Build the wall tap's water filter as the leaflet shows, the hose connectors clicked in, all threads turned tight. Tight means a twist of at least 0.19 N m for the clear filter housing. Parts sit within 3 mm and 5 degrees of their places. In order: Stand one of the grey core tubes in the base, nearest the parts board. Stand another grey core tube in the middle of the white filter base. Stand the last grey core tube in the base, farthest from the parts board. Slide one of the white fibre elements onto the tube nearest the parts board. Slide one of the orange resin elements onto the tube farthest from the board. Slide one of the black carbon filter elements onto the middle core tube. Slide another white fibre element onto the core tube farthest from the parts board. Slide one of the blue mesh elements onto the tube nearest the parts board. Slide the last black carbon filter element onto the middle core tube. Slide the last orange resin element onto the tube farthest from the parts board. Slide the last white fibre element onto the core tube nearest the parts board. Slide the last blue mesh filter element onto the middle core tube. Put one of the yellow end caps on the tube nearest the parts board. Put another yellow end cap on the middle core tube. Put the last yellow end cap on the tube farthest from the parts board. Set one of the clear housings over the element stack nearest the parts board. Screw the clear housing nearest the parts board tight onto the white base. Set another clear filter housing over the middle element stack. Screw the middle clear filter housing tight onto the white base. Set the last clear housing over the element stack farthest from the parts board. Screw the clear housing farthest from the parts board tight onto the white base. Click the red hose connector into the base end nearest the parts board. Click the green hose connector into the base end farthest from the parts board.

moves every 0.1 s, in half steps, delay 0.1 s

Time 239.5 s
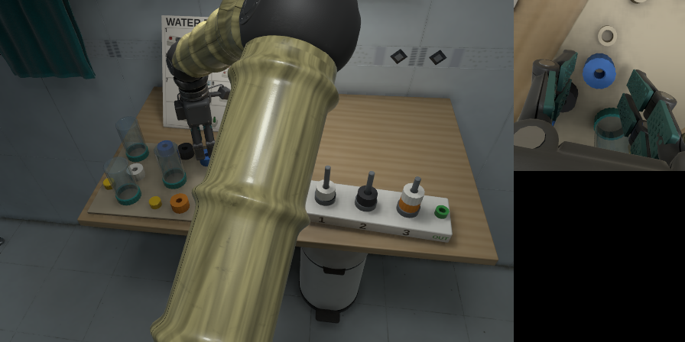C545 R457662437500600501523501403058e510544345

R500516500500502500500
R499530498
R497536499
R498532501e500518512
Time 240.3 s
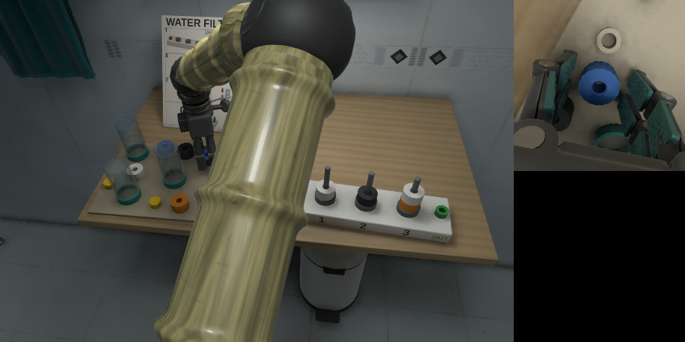C545 R457671437500600501522501403058e510549348

R500500500500500500478
hold
hold
hold
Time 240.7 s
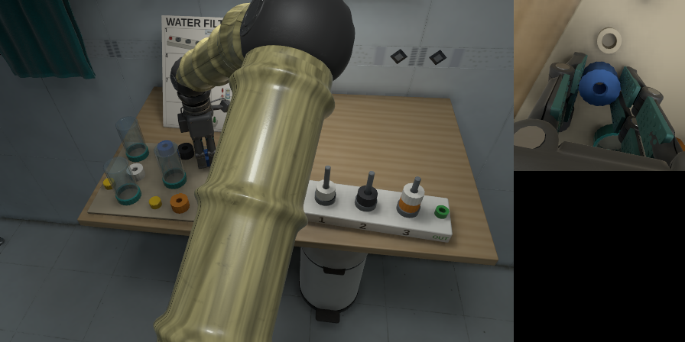C545 R457671437500600501522501403039e510549348

R502494499
R508478495500498500497
R518458488500494500500
R538448478500492500500e539468465
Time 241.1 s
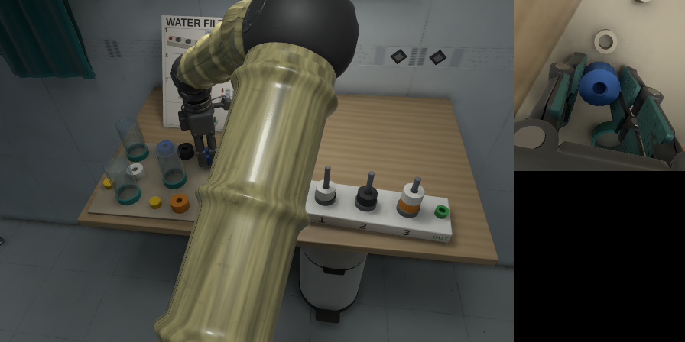C545 R459666435500600501524501403039e511546346

R560448468500490500500e557468456
R576454460500486500500e568468446
R582458454500484500500e572470441
R584460453500484500500e571474440
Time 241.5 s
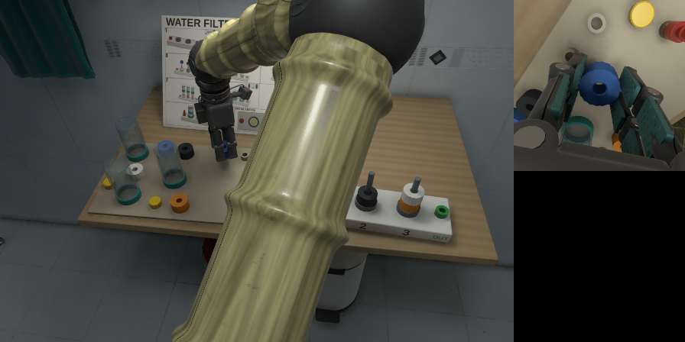C545 R475656427500600502534502406039e526538334

R584460453499486498500e569478438
R585462452497486499500
R586464453498486501500
R586464453500484500500e565488431
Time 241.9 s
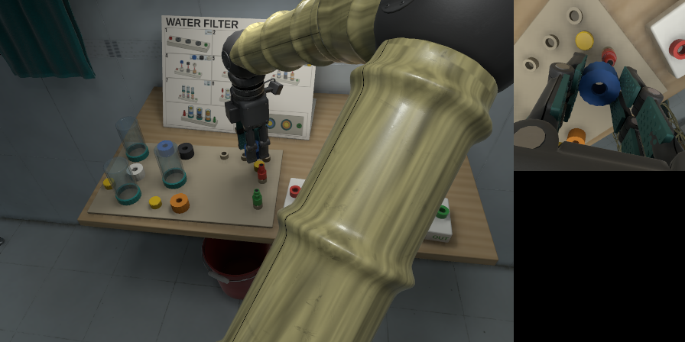C545 R494648417499600501544502410039e541534320

R584462453499484498500e562494431
R585462454499486498500e560496430
R583464455499486498500e557498430
R583466455499486498500e553500432
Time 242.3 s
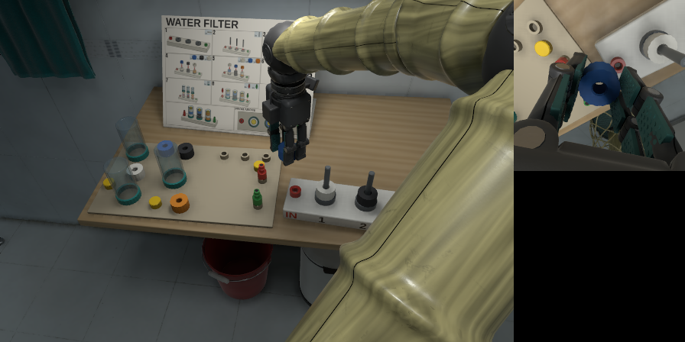C545 R513639407500600502554502416039e555533303

R577474457497486499500e548504438
R562488467498490501500e538508452
R546502475500492500500e528510465
R525504486e513506484
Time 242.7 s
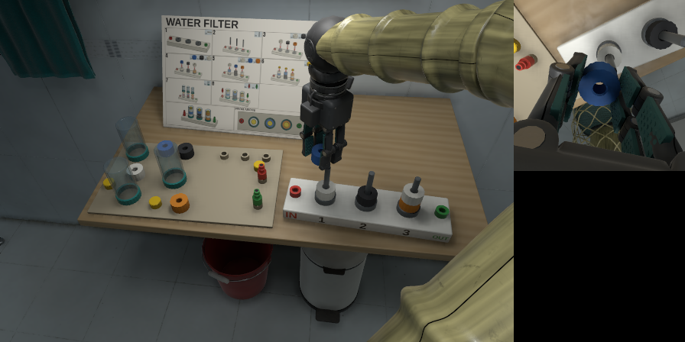C545 R527636399499600501561502421039e564534292

hold
R498498501499500498500
hold
R498502501
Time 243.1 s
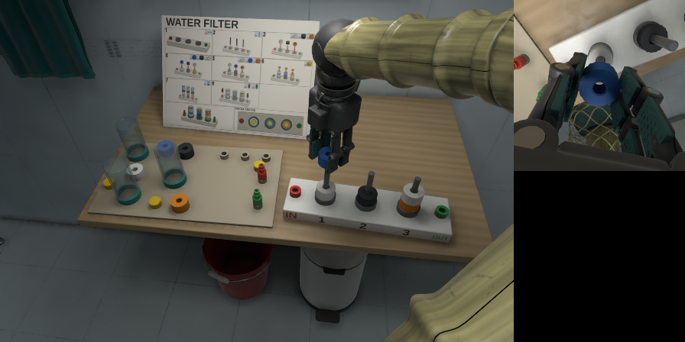C545 R529636398500600501562501421039e565534291

R497508499
R496516501
R496524501
R500532500
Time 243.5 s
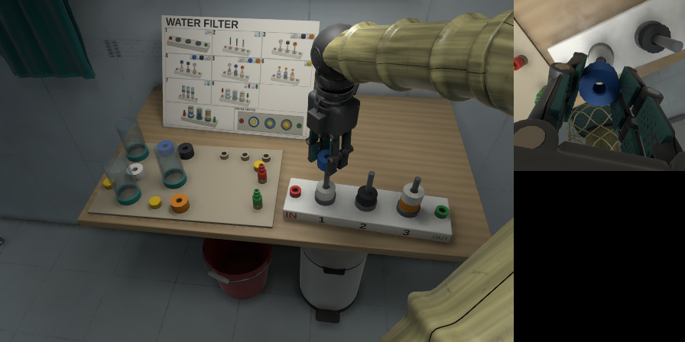C545 R528640398500600501562501421039e564535293

R503552498e508522516
R503568498e511528521
R502562499e508524519
R499540498
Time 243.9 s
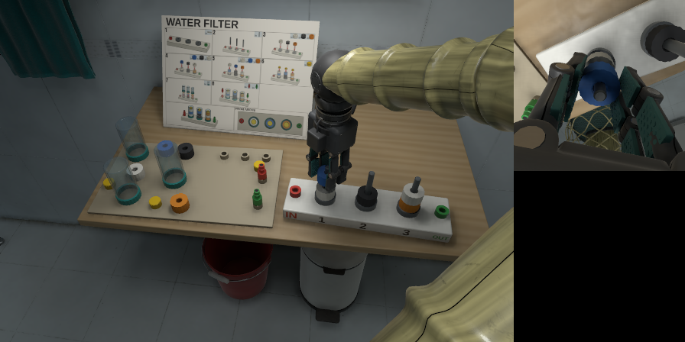C545 R529653398500600501562501421039e566540297

R499516498
R497504499
hold
hold
R500500500500500500519
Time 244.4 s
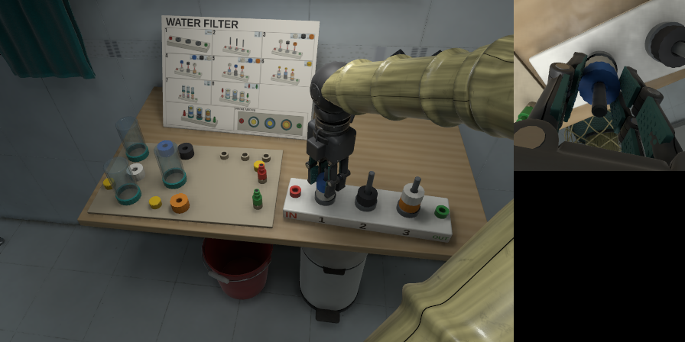C545 R529655398500600501562501421039e566541298

hold
hold
hold
R497496499
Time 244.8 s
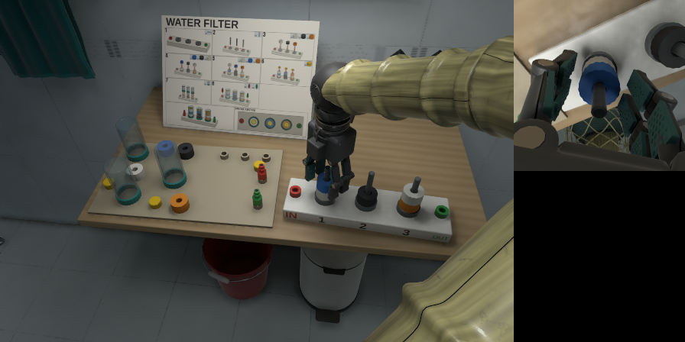C545 R529655398500600501562501421058e566541298

R497476499500502500500
R496452501
R489430505500506500500e490476485
R477420513500508500500e483472492
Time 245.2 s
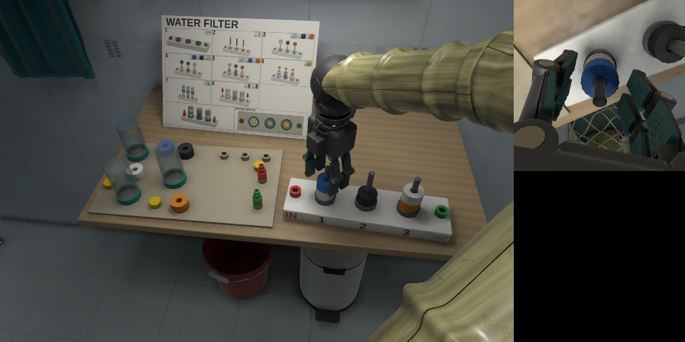C545 R528650398500600501561501421058e565538296

R454428525500510500500e467468512
R433444536500512500500e452470533
R417472545499514498500e443478552
R412496548500514500500e439488564
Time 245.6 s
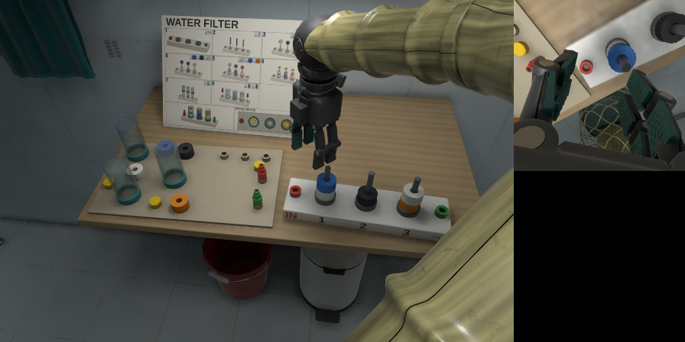C545 R519635403500600501555501416058e558531298

R410512549500514500500e438494566
R412516548500514500500e437498568
R409516547500512500500e434500564
R411516546501512502500e435504561
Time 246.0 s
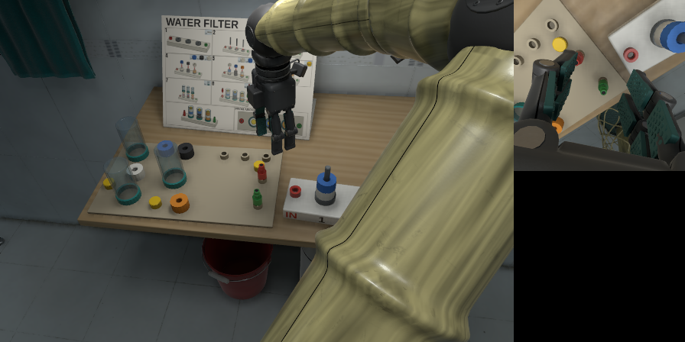C545 R497636415501600500544500410058e540530316

R411516546501514502500e436506559
R411516546500514500500e433510558
R412518548500514500500e430514557
R412518548502514499500e430516553
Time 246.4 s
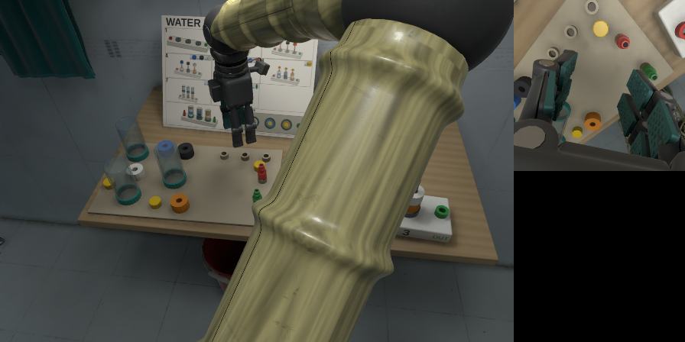C545 R477640425501600500534500406058e525532329

R412516545503514501500e430516550
R412518545501512502500e427520550
R415528546500512500500e428528551
R419538543502514499500e432534549
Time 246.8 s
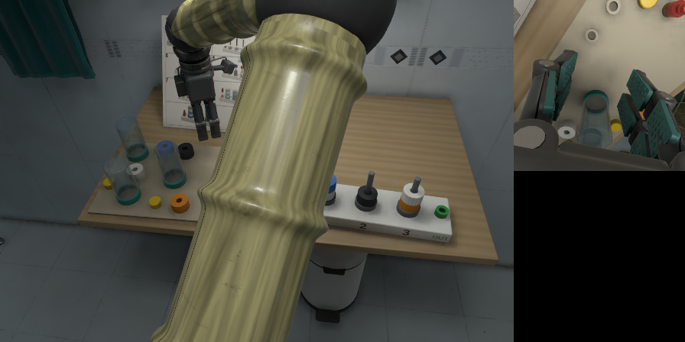C545 R457644435500600500525500403058e508537341

R431552538503512501500
R448562527501510502500
R470562517500508500500
R487554509502506499500
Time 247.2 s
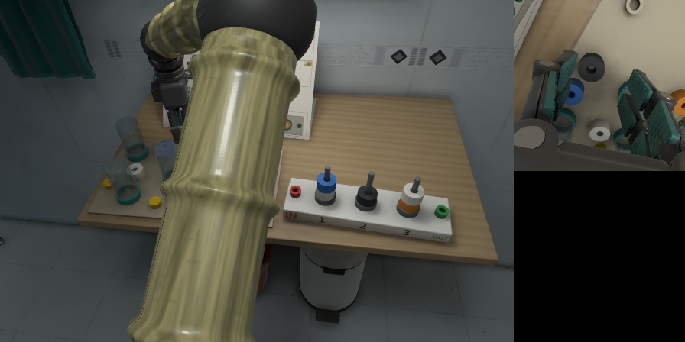C545 R444655442501600500517500401058e499544348

R496530501
hold
R502498499
hold
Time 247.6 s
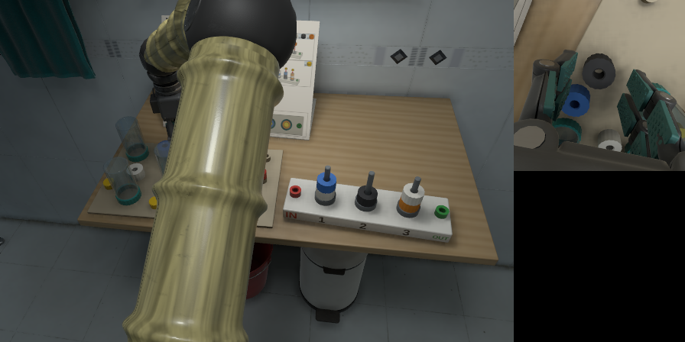C545 R442662443501600501514501401058e495547351

R500502500
R500516500501500502500e509514506
R501530502
R501536502
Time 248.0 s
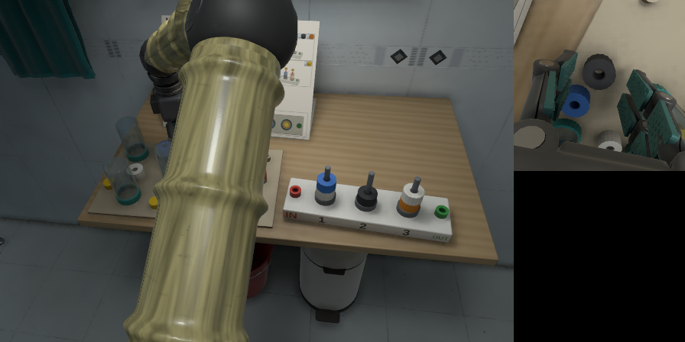C545 R442664443500600501514501401058e496549352

R498532501
R497522499
R500514500
hold
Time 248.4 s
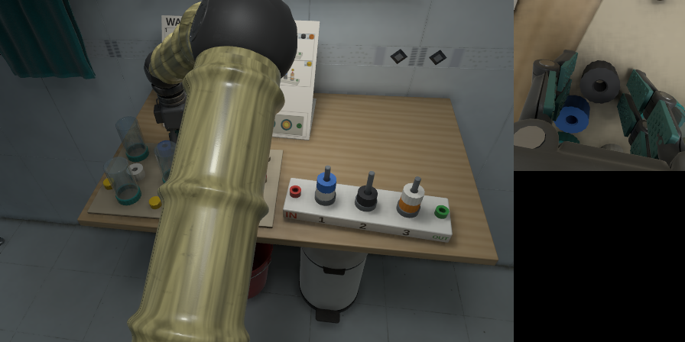C545 R442670443500600501514501401058e496551353

hold
R499498498500500500478
hold
hold
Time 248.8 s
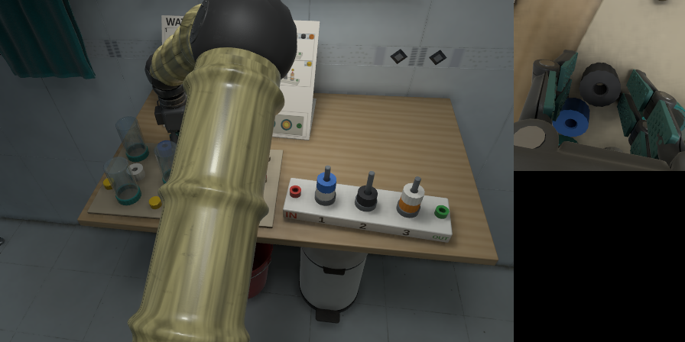C545 R442671443500600501514501401050e496552354

hold
R500496500
R505476497
R515454493500496500500e522476483
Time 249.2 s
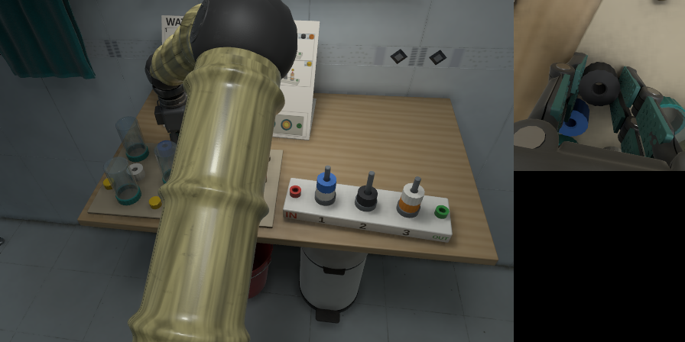C545 R442670443500600501514501401038e496550353

R537442480500492500500e544466472
R564442470500490500500e558458460
R580450462500488500500e569460453
R589460457498488501500e574464449
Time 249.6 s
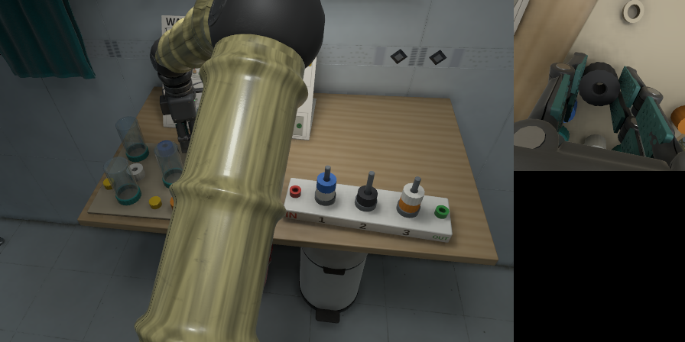C545 R453658439500600502520501402038e508542344

R593468456498488501500e576470448
R596470457500488500500e578474447
R595472455499486498500e577480445
R595474455499486498500e573482443
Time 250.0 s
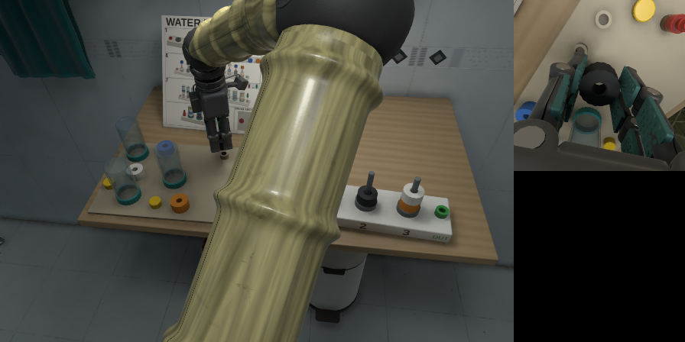C545 R474651429500600502530502404038e525536332

R593474456500488500500e571484440
R595472455498488501500e569488438
R596472454497488499500e568492436
R595474455499488498500e566494436
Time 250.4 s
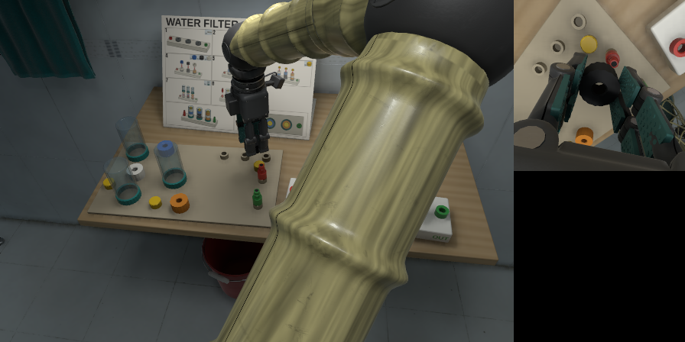C545 R495645419499600501539501408038e541533318

R593474456499486498500e565496434
R595472455499486498500e563500432
R595472455500488500500e560502430
R593472456500488500500e555504431
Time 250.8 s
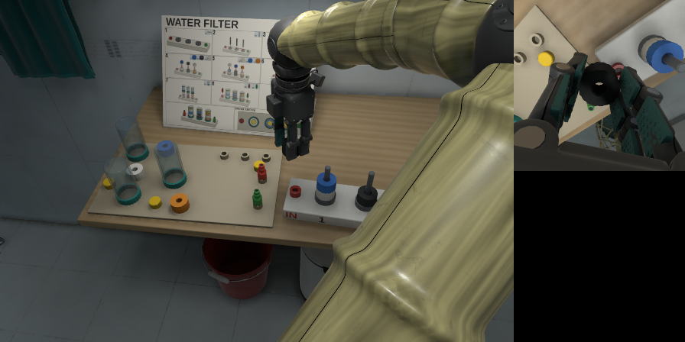C545 R516639409500600502548501412038e556533303

R595474455499488498500e553508432
R595476455499486498500e550512434
R591484457497488499500e547516436
R586492460499488498500e542518444
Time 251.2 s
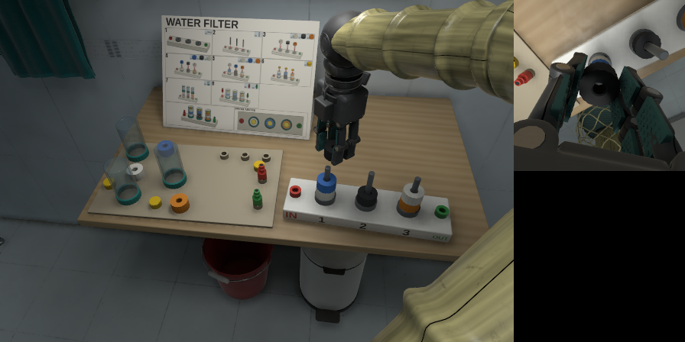C545 R537634399500600501557501418038e568535287

R564512470499490498500
R538526482500494500500
R517520494
R503506498
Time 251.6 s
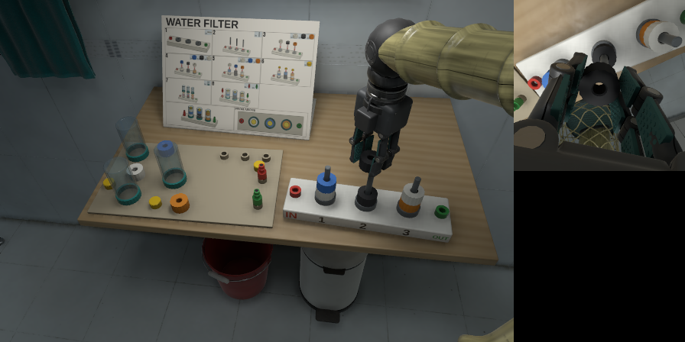C545 R550637394499600501561501421038e573539281

R499500498499500498500
hold
hold
R498508501
